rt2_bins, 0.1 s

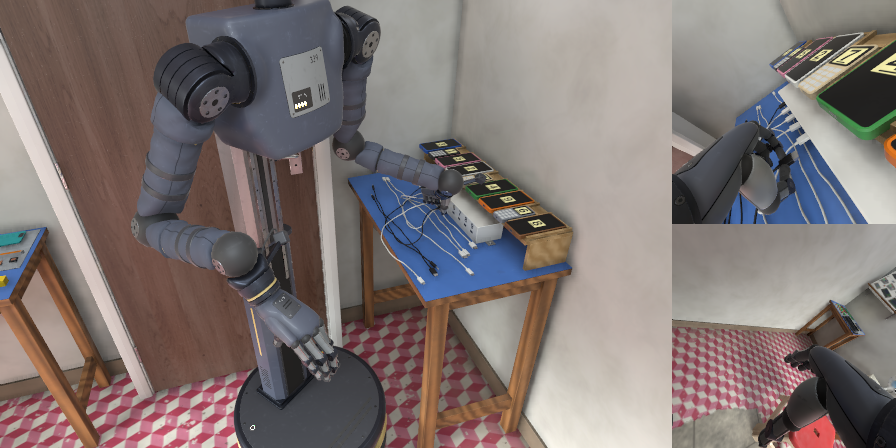R 340 -300 209, 0 0 -100, 99 17 0, 96, tips 15 -12 123, 21 106 124, 4 106 125, -13 107 122, -28 104 102. L 194 500 52, -6 18 -98, 75 -64 -16, 2, tips 18 -35 105, 19 -58 108, 7 -45 63, -10 -42 56, -22 -41 51. Base. Camera 752 -673 830, -55 64 -54, 78 62 -5

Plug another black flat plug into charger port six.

0 128 128 128 128 128 128 0 128 128 128 128 128 128 128 128 128 128 128 128 128 128 128 127 130 121 127 128 132 255 128 128 128 128 128 128 128 128 128 128 128 128 128 128 128 128 128 128
